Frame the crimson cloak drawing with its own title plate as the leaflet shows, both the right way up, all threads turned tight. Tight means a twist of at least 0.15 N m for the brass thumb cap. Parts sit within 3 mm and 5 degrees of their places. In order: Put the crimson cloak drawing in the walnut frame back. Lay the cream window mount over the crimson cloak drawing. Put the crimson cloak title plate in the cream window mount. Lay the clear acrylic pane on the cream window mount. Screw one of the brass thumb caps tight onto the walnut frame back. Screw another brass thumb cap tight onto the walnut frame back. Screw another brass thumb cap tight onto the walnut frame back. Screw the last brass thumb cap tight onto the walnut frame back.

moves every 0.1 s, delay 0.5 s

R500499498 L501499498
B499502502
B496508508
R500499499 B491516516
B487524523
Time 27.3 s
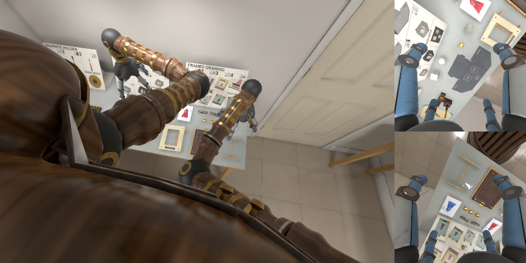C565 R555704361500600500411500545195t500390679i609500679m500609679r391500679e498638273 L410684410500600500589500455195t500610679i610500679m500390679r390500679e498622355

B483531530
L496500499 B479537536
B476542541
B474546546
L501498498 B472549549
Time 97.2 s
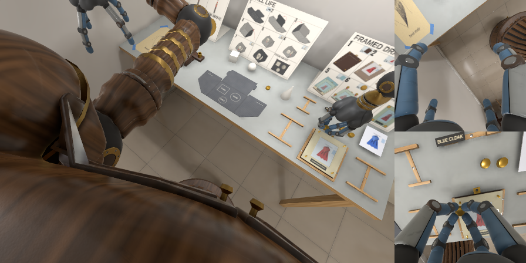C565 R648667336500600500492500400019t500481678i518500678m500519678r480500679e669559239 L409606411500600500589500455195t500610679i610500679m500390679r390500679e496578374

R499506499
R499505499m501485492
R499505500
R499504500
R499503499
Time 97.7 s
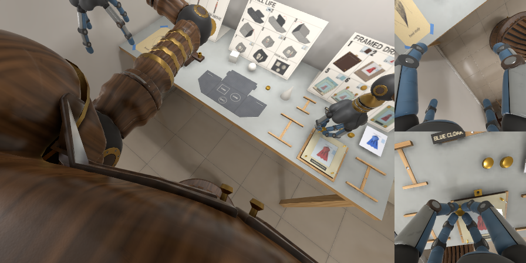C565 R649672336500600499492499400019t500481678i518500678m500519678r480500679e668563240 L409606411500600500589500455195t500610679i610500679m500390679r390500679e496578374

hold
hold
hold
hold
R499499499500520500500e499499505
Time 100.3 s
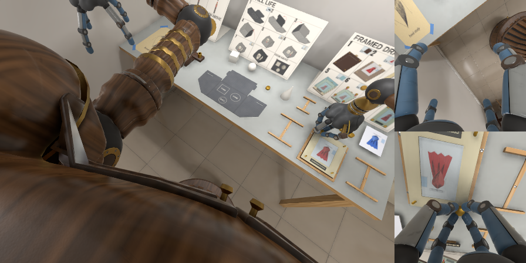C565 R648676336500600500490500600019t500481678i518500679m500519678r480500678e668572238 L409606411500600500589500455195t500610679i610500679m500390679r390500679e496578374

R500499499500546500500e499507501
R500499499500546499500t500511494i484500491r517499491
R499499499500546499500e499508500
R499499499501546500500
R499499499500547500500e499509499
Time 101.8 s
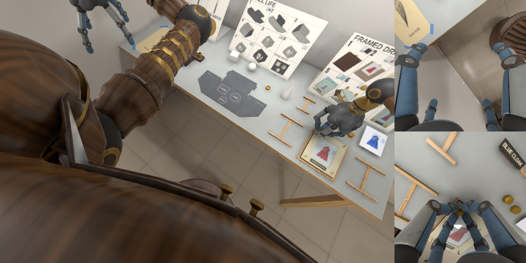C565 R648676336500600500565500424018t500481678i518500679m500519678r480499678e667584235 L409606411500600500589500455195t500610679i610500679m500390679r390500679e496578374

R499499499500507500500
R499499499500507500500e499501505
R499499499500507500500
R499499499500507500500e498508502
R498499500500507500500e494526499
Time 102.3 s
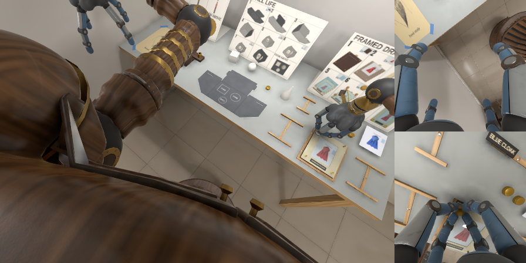C565 R648676336500600500553500415018t500481678i518500679m500519678r480499678e667585235 L409606411500600500589500455195t500610679i610500679m500390679r390500679e496578374

R498499500500506500500e490539498
R498499501501506499500e484551498
R499499500500507499500e477561499
R500499498500506500500e480547502
hold
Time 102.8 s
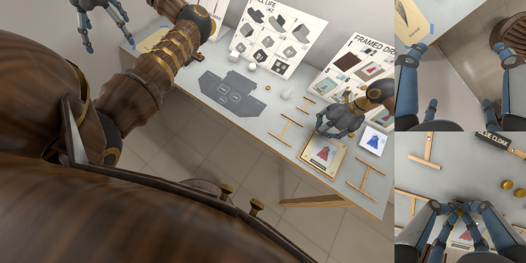C565 R648676336499600500541500409018t500481678i518500679m500519678r480499678e666590234 L409606411500600500589500455195t500610679i610500679m500390679r390500679e496578374

hold
hold
R499499499500500499500i484498491m501485492r516501491
Rt500505497i492499496m500493496r508500496
R500500499500499500500t500499500i500501500m499500500r500499500
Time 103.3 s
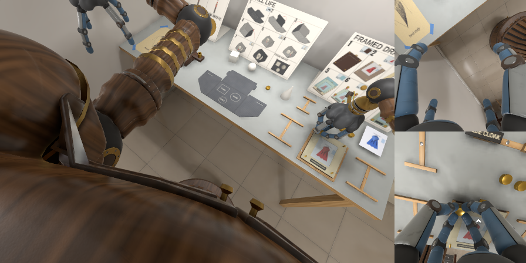C565 R648676336499600500532501405018t500481678i518500679m500519678r480499678e658613232 L409606411500600500589500455195t500610679i610500679m500390679r390500679e496578374

R500500499500497500500i501500500m500501500r499500500
R499500499500493500500t500499500i502500500m500502500r499500500
R499500499500477500500t500498500i502500500m501502500r498501500
R500499499500460500500t500497500i503500500m500503500r497501500
R500499499500452500500t500495500i506500500m500505500r495501500e508481504
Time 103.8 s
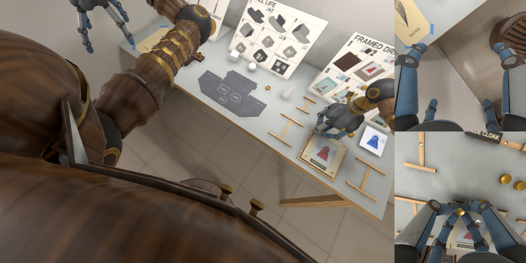C565 R648676336500600500533500406020t500480678i519500679m499520678r479499678e658613232 L409606411500600500589500455195t500610679i610500679m500390679r390500679e496578374

R499499500500450500500m500504500r497501500
R499499500500450500500e507481504
R499499499500451500500m501502500r499500500
R499499499500451500500e506482503
R500499499500452501500
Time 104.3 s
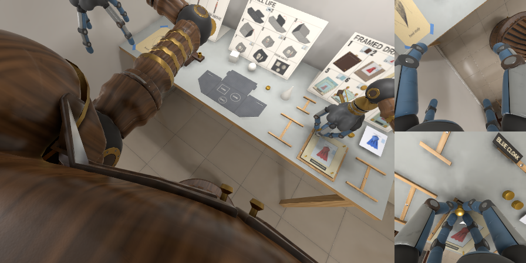C565 R648676336500600500576500436028t500476679i523500679m499523678r476499679e661607232 L409606411500600500589500455195t500610679i610500679m500390679r390500679e496578374

R500498499500453501500
R499499499500453500500e504486504
R499499499500453500500
R500499500500453500500e503486505
R500499500500453500500
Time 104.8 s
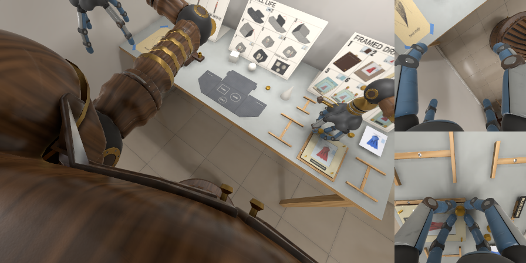C565 R648676336500600500597500524034t500473679i527500679m500527678r474500679e664598233 L409606411500600500589500455195t500610679i610500679m500390679r390500679e496578374

R499498499500453500500e502488505
R499499499500453501500
R499499499500453501500e502488505
R499499499500453500500
R499499500500452500500
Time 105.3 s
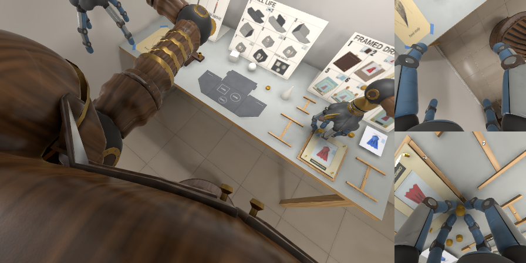C565 R648676336501600500541500591034t500473679i527500679m500527678r473500679e666590234 L409606411500600500589500455195t500610679i610500679m500390679r390500679e496578374

R499499500500452500500e501490505
R500499499500453500500
R500499499500453500500
R499499500500453500500e500493507
R499498499500453500500
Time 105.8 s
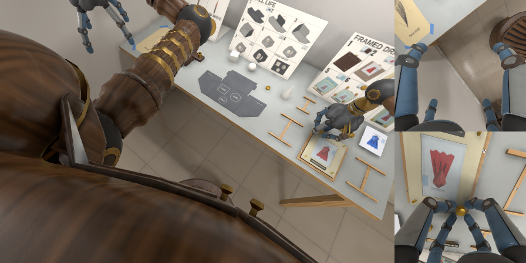C565 R648676336500600500453500588034t500473679i527500679m500527678r473500679e667584235 L409606411500600500589500455195t500610679i610500679m500390679r390500679e496578374

R499499499500453500500e500492506
R500499499501453500500
R500499499501453500500e500493505
R499499499500453500500
R499499500500453500500e500493506
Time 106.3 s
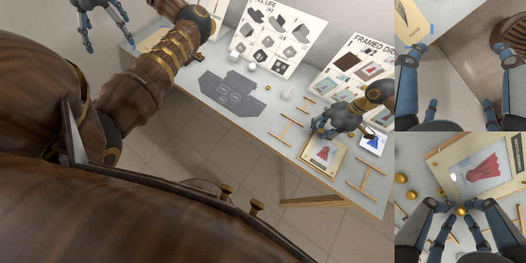C565 R648676336500600500401500517034t500473679i527500679m500527678r473500679e668579237 L409606411500600500589500455195t500610679i610500679m500390679r390500679e496578374

R499499500500453500500
R499498499500453500500
R499499499500453500500e499495506
R500499499500453500500
R500499499501460500500
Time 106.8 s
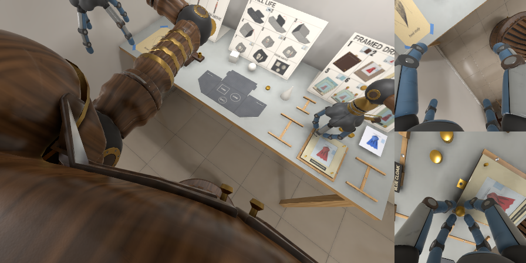C565 R648676336500600500426500433034t500473679i527500679m500527678r473500679e668574238 L409606411500600500589500455195t500610679i610500679m500390679r390500679e496578374

R500499499501479500500
R499499499500494500500
hold
hold
R500499500500502500500t500504500i495500499m500497500r504500500
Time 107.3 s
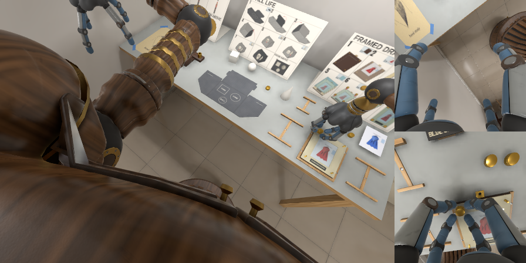C565 R648676336500600500503500400034t500473679i527500679m500527678r473500679e668572239 L409606411500600500589500455195t500610679i610500679m500390679r390500679e496578374

Rt500505500i495500500m500496500e499500505
R499499499500503500500t500505500i495500500r504500500
R499499499500508500500t500505500i495500500m500496500r505500500
R499499499500523500500t500505500i495500500m500496500r505500500
R500499499500539499500t500499500i495500500m500496500r505500500e499506503
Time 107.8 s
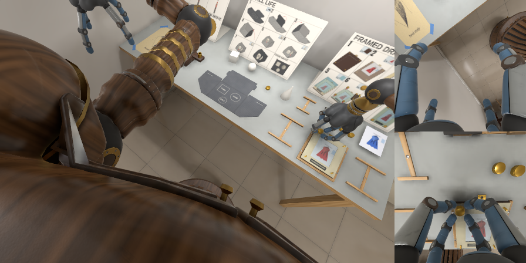C565 R648676336500600500508500400033t500474679i526500679m500526678r474500679e668572239 L409606411500600500589500455195t500610679i610500679m500390679r390500679e496578374

R500500499500546499500i500500499m500495500r500500499e499505503
R499500499500547500500t500504498i496500497m499497498r505499497
R499500499501547500500t500509496i490501494m499491495r511499494e499507502
R499499500500547500500t500512495i484501492m499487492r516499492
R499498500500547500500t500511495r516499492
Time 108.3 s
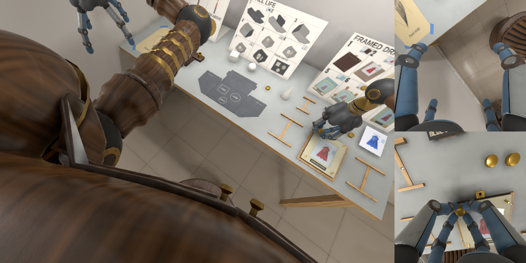C565 R648676336500600500473499404022t500480679i519500680m501521679r479500680e668573239 L409606411500600500589500455195t500610679i610500679m500390679r390500679e496578374

R499498500500547500500m499486493e499508501
R499499499500547500500
R499499499500547500500e499507501
R499498499500547500500
R499498499500547500500
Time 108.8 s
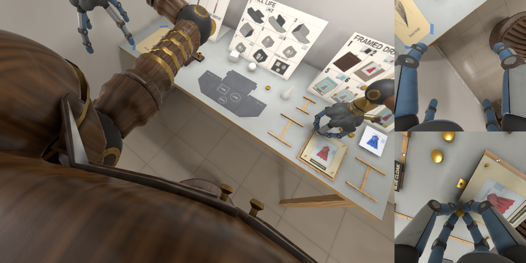C565 R648676336499600500408500461018t500482678i518500678m501520678r480501679e668576237 L409606411500600500589500455195t500610679i610500679m500390679r390500679e496578374

R499499500500547500500e498510502
R499499499500547500500
R499498499500547500500
R499499500500547500500e498509502
R499499500500547500500
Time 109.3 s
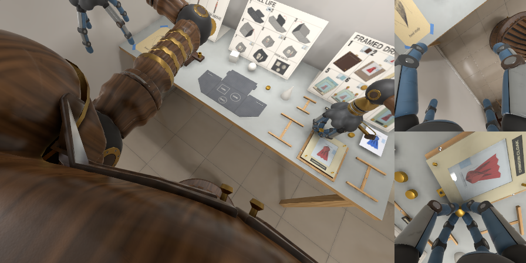C565 R648676336500600501413499549018t500482679i518500678m501519678r480501679e668580235 L409606411500600500589500455195t500610679i610500679m500390679r390500679e496578374

R499498499500547500500
R499499499500547500500e497512502
R499499499500547500500
R500498499500547500500m499487492r516499491
R500499499500547500500e496514502
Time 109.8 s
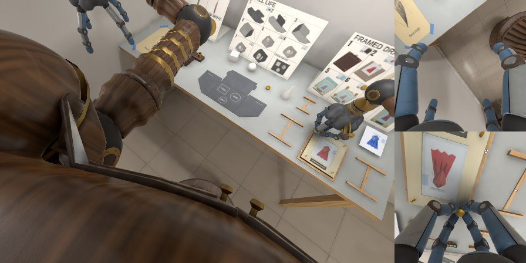C565 R648676336500600500484500599018t500482679i518500678m501519678r480501679e667586234 L409606411500600500589500455195t500610679i610500679m500390679r390500679e496578374

R500499499500547500500
R499498499500547500500e496512502
R500498499500548500500
R500499499500548499500e495514502
R499499499500548499500i486501492m498488494r515499492
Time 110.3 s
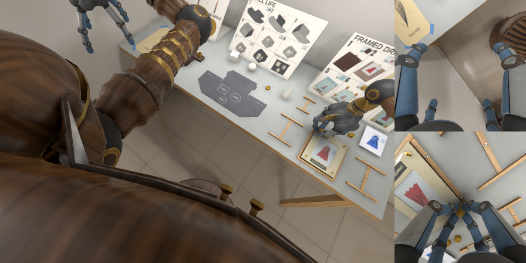C565 R648676336500600500568500574018t500482679i518500678m501519678r480502679e666593233 L409606411500600500589500455195t500610679i610500679m500390679r390500679e496578374

R499499499500549500500e494516502
R500499498500550500500
R500498499500549499500e493516503
R499498499500549499500
R499499499500544499500e493515503
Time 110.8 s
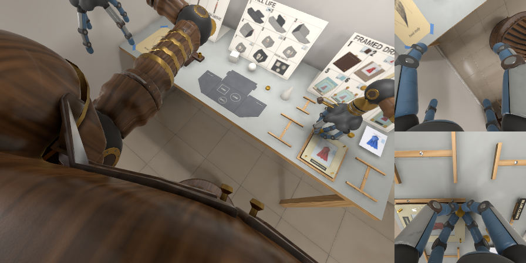C565 R648677336500600500600500491018t500482679i518500678m501520678r480502679e663601232 L409606411500600500589500455195t500610679i610500679m500390679r390500679e496578374

R499500499500526500500
hold
R499498499500501500500t500509495i488502494m498490495r513499493
Rt500507496i490502495m498492496r511499495
hold
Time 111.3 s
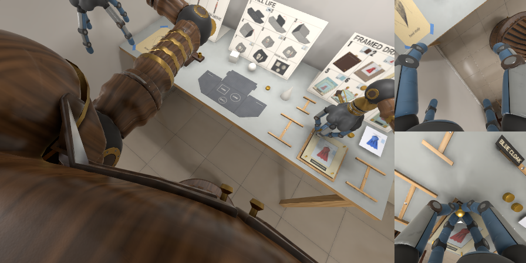C565 R648677336500600500553500415018t500482679i518500678m501520678r480502679e659611232 L409606411500600500589500455195t500610679i610500679m500390679r390500679e496578374

Rt500505497i493501496m499494497r508499496
R499498499500498499500t500502499i498500499m500498499r503500499
R499497499500492499500t500499500i501500500m500501500r499500500
R499497499500475500500t500499500i501500500m500501500
R499498499500459500500t500498499i501500499m500502499r498500499e507483504
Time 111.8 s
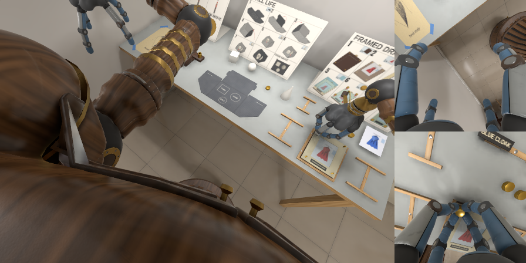C565 R648677336499600500547500411019t500482678i518501679m501520678r480502679e659611232 L409606411500600500589500455195t500610679i610500679m500390679r390500679e496578374

R500498499500452500500i502499499m500502499r498500499
R499499499500451500500t500494500i506499500m500506500r494500500e507481505
R499499499500451500500t500493500i507499500m500504501r495500500
R499499499500451501500t500495501i505500501r497499501e505484506
R500499500500451501500t500499500i502500500r500499500
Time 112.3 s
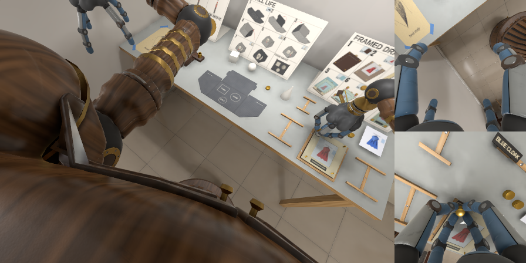C565 R648676336500600500575500434023t500479679i520501679m500522679r478501679e661607232 L409606411500600500589500455195t500610679i610500679m500390679r390500679e496578374

R500498500500452500500e504485505
R499499499500453500500
R499499499500454500500e504485504
R500499499500454500500
R500498500500453500500
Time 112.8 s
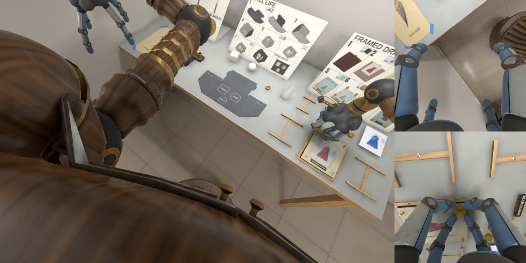C565 R648676336500600500598500522035t500473679i527500679m501527679r473501679e664598233 L409606411500600500589500455195t500610679i610500679m500390679r390500679e496578374

R499499499500453500500e502488506
R499499499500453500500
R499499499500453500500
R499499499500453500500e501490506
R499499500500453500500
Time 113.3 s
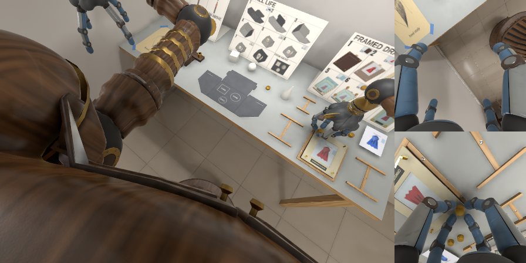C565 R648676336501600500544500590034t500473679i527500679m501527679r473500679e666590234 L409606411500600500589500455195t500610679i610500679m500390679r390500679e496578374

R500499500500454500500e501490507
R499499499500454500500
R499498499500453500500e500492507
R500498499500453500500
R500499499500453500500e500492507
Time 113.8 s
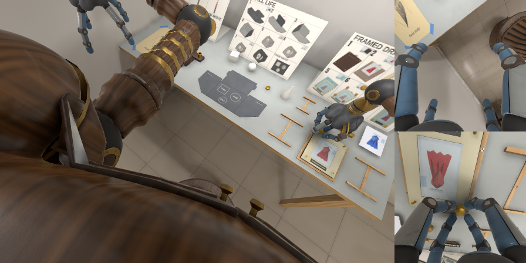C565 R648676336500600500456500590034t500473679i527500679m501527679r473500679e667584235 L409606411500600500589500455195t500610679i610500679m500390679r390500679e496578374

R499500499500453500500
R499499500500453500500e500493506
R499499499500453500500
R499499499500454500500e500493505
R499499499500454500500
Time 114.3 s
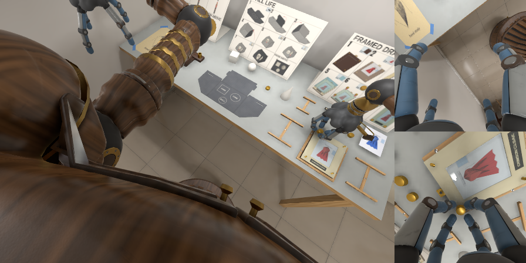C565 R648676336500600500402500521034t500473679i527500679m501527679r473500679e668579236 L409606411500600500589500455195t500610679i610500679m500390679r390500679e496578374

R500498500500453500500
R500499499500453500500e499496506
R499499499501453500500
R499499499501453500500e500494504
R499500499500459500500
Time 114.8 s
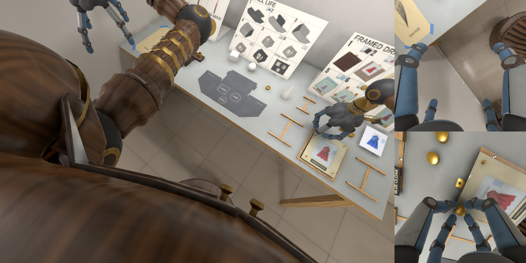C565 R648676336500600500428499430034t500473679i527500679m501527679r473500679e668574238 L409606411500600500589500455195t500610679i610500679m500390679r390500679e496578374

R499498500500477500500
hold
R500499499
hold
hold
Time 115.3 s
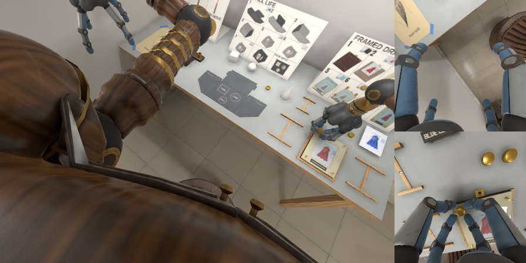C565 R648676336500600500498500400034t500473679i527500679m501527679r473500679e668571239 L409605411500600500589500455195t500610679i610500679m500390679r390500679e496578374

R499500499500501500500m499499500r501500500
R499500499500502500500t500504500i496500500m499495500r505500500
R499499499500503500500
R499499499500507500500t500504500i496500500m500495500r505500500
R499499499500523500500t500504500i495500500m500495500r506500500e499503503
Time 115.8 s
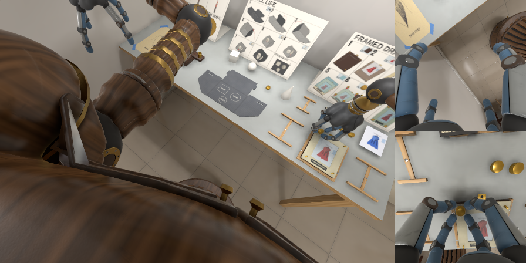C565 R648676336500600500504500400034t500473679i527500679m501527679r473500679e668571239 L409605411500600500589500455195t500610679i610500679m500390679r390500679e496578374

R500499500500539499500t500504500m500495500r506500500
R500499500500545499500t500504500i495500500m500499499r506500499e499506502
R499500500500546500500t500505500i499500500r501499499
R499499499500547500500t500502498i495500497m499493496r507499496e499507502
R499499499500547500500t500505496i489500494m499486494r512499493
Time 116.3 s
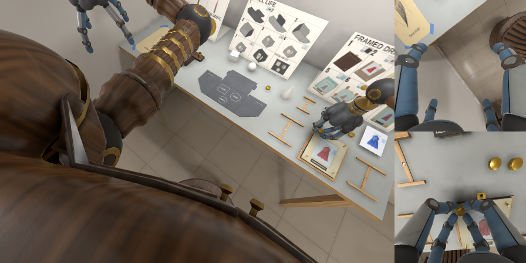C565 R648676336499600500478500403023t500479679i521500679m500521680r479500680e668572239 L409606411500600500589500455195t500610679i610500679m500390679r390500679e496578374

R499499499500547500500t500509494i484501491m499482492r518499491e499508501
R499499500500547500500r517499492
R499499500500546500500m499485492r516500492e499507501
R499499499500546500500
R499498499500547499500
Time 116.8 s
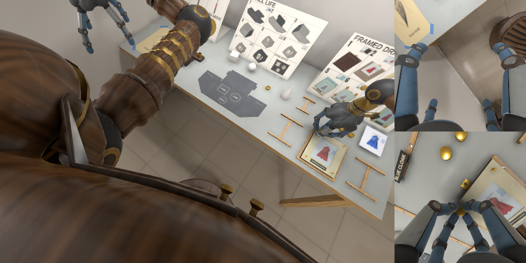C565 R648676336500600500414500448020t500480678i520499679m500520679r481501679e668575237 L409606411500600500589500455195t500610679i610500679m500390679r390500679e496578374

R499499499500547500500e498510503
R500499499500547500500
R499498499500547500500e498509502
R499499499500546500500
R499499500500546500500e498510502
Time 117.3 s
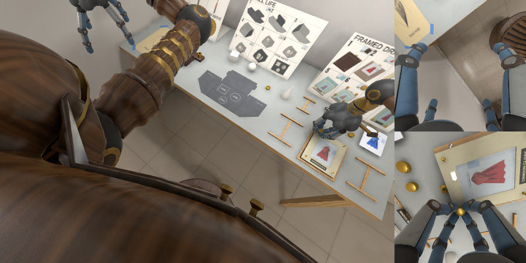C565 R648676336500600500410500543018t500481678i520499679m500519679r482500679e668579236 L409606411500600500589500455195t500610679i610500679m500390679r390500679e496578374

R499499499500547500500
R499499499500547500500
R499499500500546500500e497511502
R499499500500546500500
R499499500500547500500e497511502
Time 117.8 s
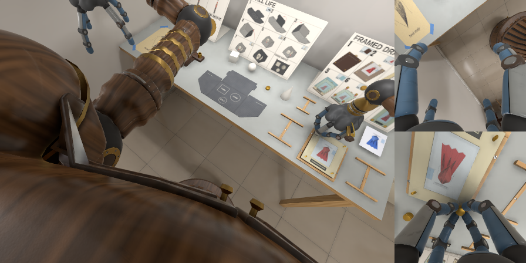C565 R648676336500600500469500595018t500481678i520499679m500519679r482501679e667584235 L409606411500600500589500455195t500610679i610500679m500390679r390500679e496578374

R499499499500547500500
R499499499500547500500
R499499499500548500500t500510495i485502492m500486493r515499492e496514501
R499499499500548500500
R499499499500548500500e495514501
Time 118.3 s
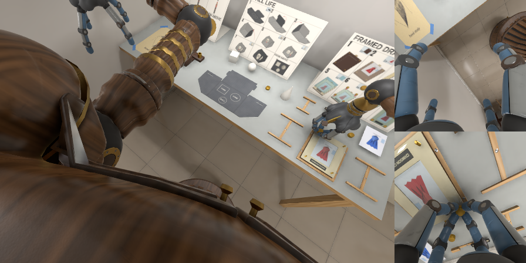C565 R648676336500600500562500579018t500481678i520499679m500519679r482501679e666591234 L409606411500600500589500455195t500610679i610500679m500390679r390500679e496578374

R499499499500549500500
R500499500500549499500e494516502
R500499500500549499500
R499499499500549500500e493517502
R499499499500549500500
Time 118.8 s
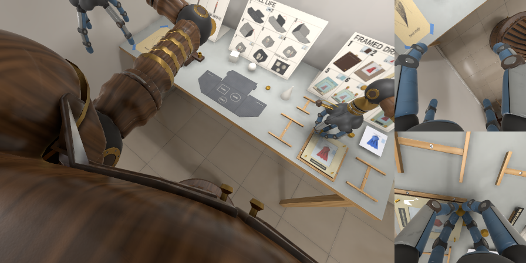C565 R648676336500600500600500508018t500481678i520499679m501519679r482501679e664599233 L409606411500600500589500455195t500610679i610500679m500390679r390500679e496578374

R499499499500542499500e493515502
R499499499500524499500
hold
Rt500508496i487503493m499489494r512498493
Rt500507496i488503494m499490495r511498494
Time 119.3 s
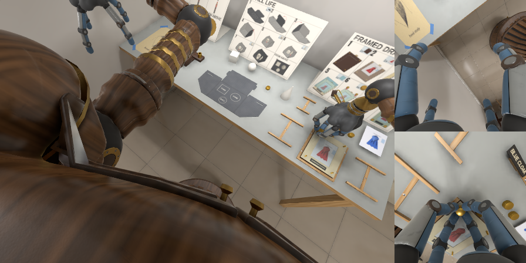C565 R648677336499600499565500424018t500481678i520499679m501519679r482501679e660608232 L409606411500600500589500455195t500610679i610500679m500390679r390500679e496578374

Rt500505498i492502496m499493497r508498496
R499498499501498500500t500501499i498500499m500498499r502500499
R499497499501491500500t500499500i501500500m500501500r500501500
R499497500500473500500t500499500i501500500m501501500r499501500e505488504
R499498500500458500500t500498500i502500500m501502500r498501500
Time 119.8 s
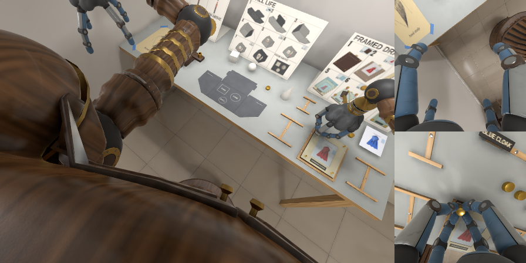C565 R648677336500600499548499412019t500481678i520500679m500519679r482500679e659610232 L409606411500600500589500455195t500610679i610500679m500390679r390500679e496578374

R499499499500452500500i502499499m501502499r498501499e507481504
R500499499500451500500t500495500i506500500m500507499r493500499
R499499500500451500500e506483505
R499499499500451500500i503500500m499504500r495499500
R500498499500451500500e504486504
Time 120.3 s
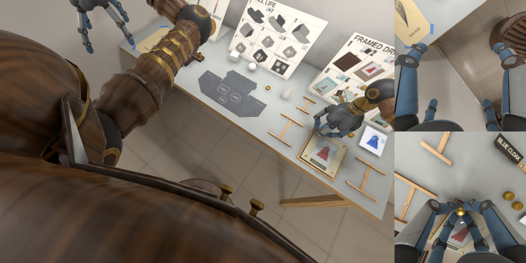C565 R648676336500600500577500436023t500479679i522500679m501521680r479500680e661606232 L409606411500600500589500455195t500610679i610500679m500390679r390500679e496578374

R500498499500453501500e504484505
R499499499500453501500
R499499500500453500500e503488505
R500499499500453500500
R499499499500454500500e502488505
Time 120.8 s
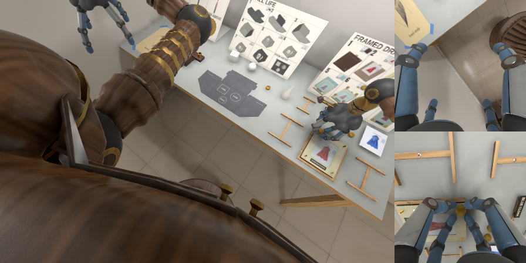C565 R648676336501600500597499524034t500474679i527500679m500527679r473500679e664597233 L409606411500600500589500455195t500610679i610500679m500390679r390500679e496578374

R500499499500454500500
R499499500500453500500e502488506
R499499499500453500500
R499499499500453500500e501490506
R499499499500453500500
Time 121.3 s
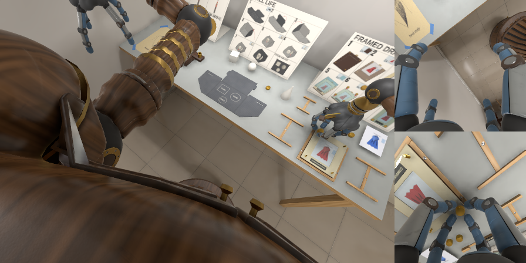C565 R648676336500600500542500591034t500474679i527500679m500527679r473500679e666589234 L409606411500600500589500455195t500610679i610500679m500390679r390500679e496578374

R499499500500453500500e501489506
R499499499500454500500
R500498500500454500500
R500499499500453500500e500493506
R499499499500453500500
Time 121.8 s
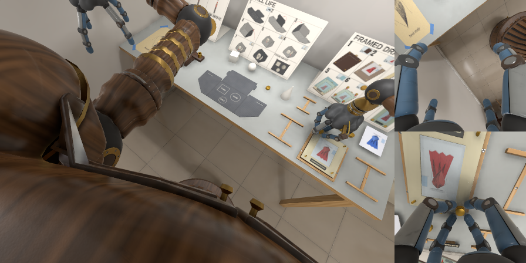C565 R648676336500600500454500589034t500474679i527500679m500527679r473500679e668583235 L409606411500600500589500455195t500610679i610500679m500390679r390500679e496578374

R499499499500453500500e500493506
R499499500500453500500
R500499499500454500500e500493505
R499499499500454500500
R499499499500453500500
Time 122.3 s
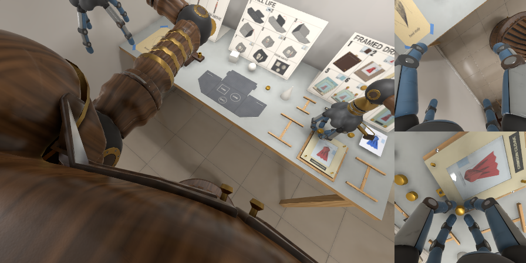C565 R648676336500600500402500519034t500474679i527500679m500527679r473500679e668578236 L409606411500600500589500455195t500610679i610500679m500390679r390500679e496578374

R499499500500453500500e500493504
R500499500501453500500
R499499499500453500500
R499499499500454500500e499497506
R500499499500461500500
